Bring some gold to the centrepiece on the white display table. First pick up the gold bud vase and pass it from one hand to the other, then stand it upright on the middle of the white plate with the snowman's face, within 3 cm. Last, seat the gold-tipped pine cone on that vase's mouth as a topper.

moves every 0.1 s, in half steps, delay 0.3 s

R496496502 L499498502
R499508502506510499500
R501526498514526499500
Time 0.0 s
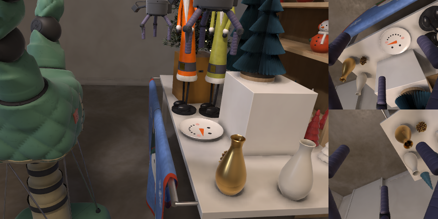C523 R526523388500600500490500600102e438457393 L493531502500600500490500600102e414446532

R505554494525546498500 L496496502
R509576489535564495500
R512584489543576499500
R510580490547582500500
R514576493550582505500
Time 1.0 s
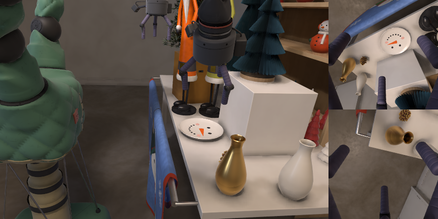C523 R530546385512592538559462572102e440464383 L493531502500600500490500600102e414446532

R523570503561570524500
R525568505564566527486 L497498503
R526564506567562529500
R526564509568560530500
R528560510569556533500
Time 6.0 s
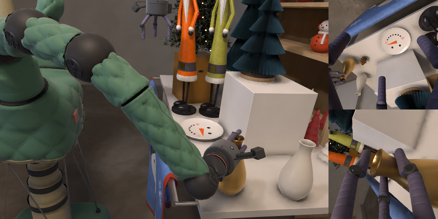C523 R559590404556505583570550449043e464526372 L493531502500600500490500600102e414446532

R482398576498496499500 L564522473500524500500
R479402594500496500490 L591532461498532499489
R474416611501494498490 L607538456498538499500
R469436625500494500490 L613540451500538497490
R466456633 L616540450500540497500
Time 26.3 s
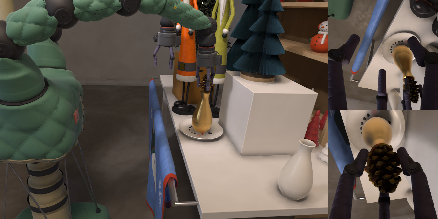C523 R550577500511599508581486557051e469496451 L505564527500600500551500586080e430459540

hold
R497498497500500500534
hold
hold
hold
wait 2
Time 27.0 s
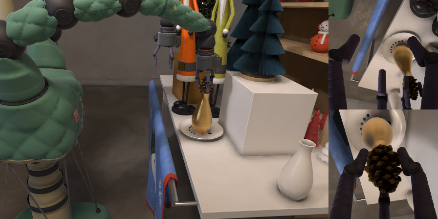C523 R550579500511599508581486557051e470497452 L505564527500600500551500586080e430459540

hold
hold
R497492497
R495476496
R494454495
R489426491
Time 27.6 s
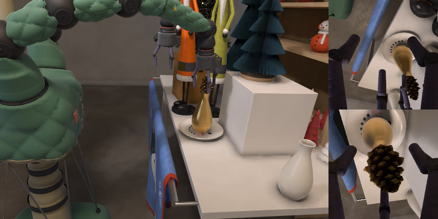C523 R550580500511599508581486557085e470497452 L505564527500600500551500586080e430459540

R483406486
R476396472
R470398457
R462410440
R459424430
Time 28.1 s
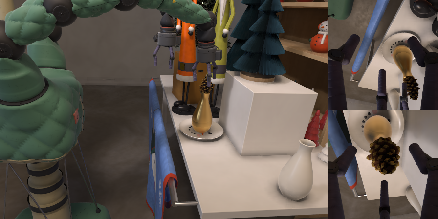C523 R549570499512599508581486557085e468491450 L505564527500600500551500586080e430459540

R462442433e471434445
R471460445e480454458
R481476466e492472475
R490488484e498492490
hold
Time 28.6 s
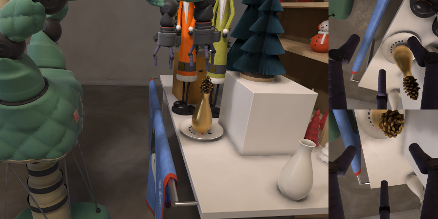C523 R543554490512599508581486557085e460474440 L505564527500600500551500586080e430459540

hold
hold
hold
hold
hold
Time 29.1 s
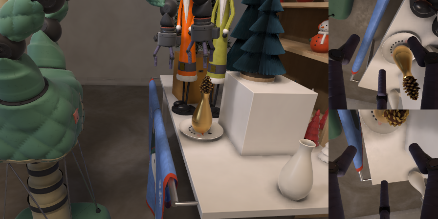C523 R540550484511599508581486557085e459470436 L505564527500600500551500586080e430459540

hold
hold
hold
hold
hold
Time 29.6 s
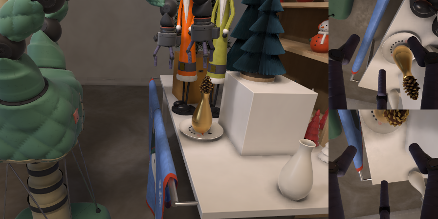C523 R540550484511599508581486557085e459470436 L505564527500600500551500586080e430459540

done
